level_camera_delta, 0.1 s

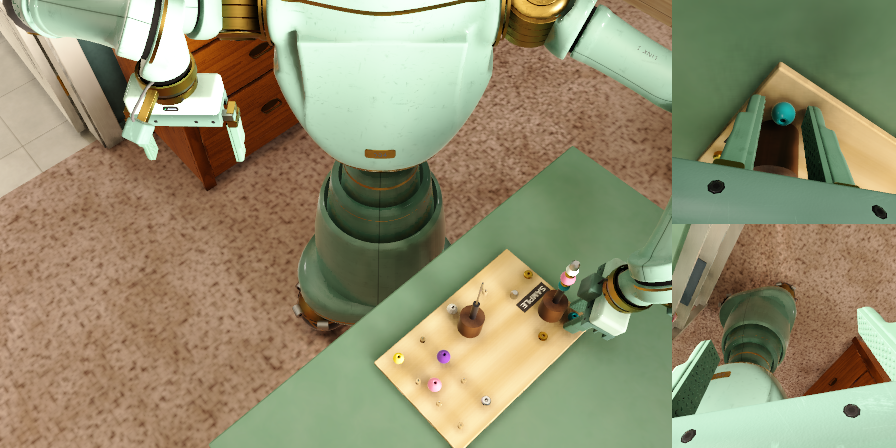R -222 670 552, 0 100 0, -100 0 6, 110. L 345 996 445, -28 95 13, -44 0 -90, 31. Camera 1020, -4 84 54, 100 5 0

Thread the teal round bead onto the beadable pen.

R500500500 L500500500
